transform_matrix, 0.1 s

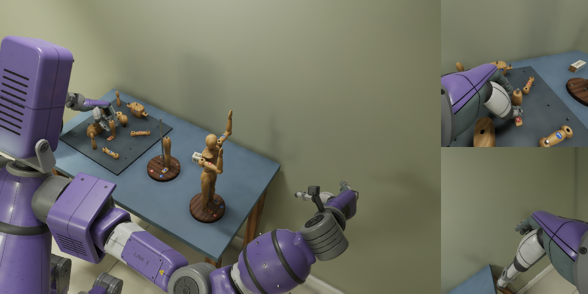R 311 -695 359, 67 47 -57, 57 -82 0, 96, tips 15 -12 123, 21 106 124, 4 106 125, -13 107 122. L 583 74 61, -20 -55 -81, -94 34 0, 8, tips 15 -30 125, 16 -63 126, 6 -44 74, -10 -40 66. Base. Camera -340 -616 1094, 68 19 -71, 33 -94 6
right matrix: 0.472 0.569 0.673 0.311 0.325 -0.822 0.468 -0.695 0.819 -0.002 -0.573 0.359; gripper: 0.096; thumb: 0.015 -0.012 0.123; index: 0.021 0.106 0.124; middle: 0.004 0.106 0.125; ring: -0.013 0.107 0.122
left matrix: -0.272 -0.942 -0.198 0.583 -0.761 0.336 -0.554 0.074 0.589 0.000 -0.808 0.061; gripper: 0.008; thumb: 0.015 -0.030 0.125; index: 0.016 -0.063 0.126; middle: 0.006 -0.044 0.074; ring: -0.010 -0.040 0.066
base: 0.000 0.000 0.000

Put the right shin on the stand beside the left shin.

right matrix: 0.473 0.569 0.673 0.311 0.325 -0.822 0.467 -0.695 0.819 -0.002 -0.574 0.359
left matrix: -0.272 -0.942 -0.198 0.583 -0.761 0.337 -0.554 0.074 0.589 0.000 -0.808 0.061; gripper: 0.004; thumb: 0.015 -0.032 0.124; index: 0.016 -0.060 0.125; middle: 0.006 -0.044 0.073
